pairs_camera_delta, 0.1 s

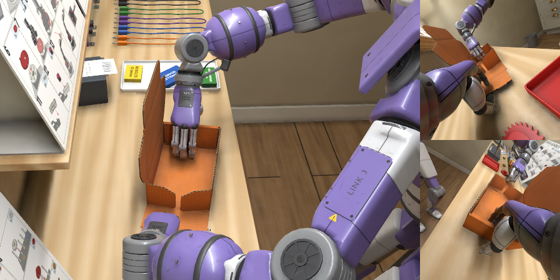R -43 6 1427, -1 74 67, -13 67 -73, 65, tips 15 6 125, 22 87 125, 4 87 125, -12 87 121. L -80 216 1179, 0 57 82, -12 82 -56, 14, tips 17 -27 106, 18 -67 108, 7 -44 75, -10 -40 66. Base. Camera 909, 4 -78 -62

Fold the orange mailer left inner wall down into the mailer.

R: position x=+3 y=+13 z=+17 rotation rx=+3.0 ry=+1.5 rz=-1.4 grip=+5 thumb thumb_x=+0 thumb_y=+0 thumb_z=+0 index index_x=-1 index_y=+0 index_z=+1 middle middle_x=-2 middle_y=+10 middle_z=+4 ring ring_x=+0 ring_y=-1 ring_z=+0 | L: position x=-2 y=+1 z=+9 rotation rx=+3.4 ry=+0.3 rz=-0.2 grip=+1 thumb thumb_x=+0 thumb_y=+0 thumb_z=+0 index index_x=+0 index_y=+0 index_z=+0 middle middle_x=+0 middle_y=+0 middle_z=+0 ring ring_x=+0 ring_y=-1 ring_z=+0 | base forward=+0 left=+0 turn_left=+0.0
